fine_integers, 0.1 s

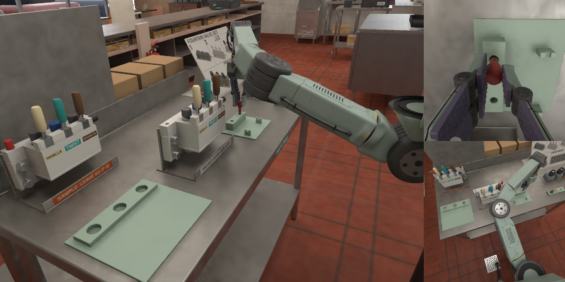R 784 -195 81, 0 0 -100, -99 -13 0, 16. Base. Camera 236 731 481, 53 -71 -47, -81 -58 -3
78375,-19512,8078,23603,-20705,53,1561,0,0,0

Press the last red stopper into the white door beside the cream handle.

78370,-19514,8391,23596,-20709,41,692,-6,0,-1
